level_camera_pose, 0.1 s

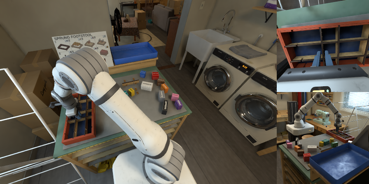R -389 632 372, 0 100 0, -28 0 96, 14. Base. Camera 715, 0 73 68, 100 0 0
R403658343500600500472500596014 B500500500

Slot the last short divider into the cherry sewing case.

R406651347500600500472500596014
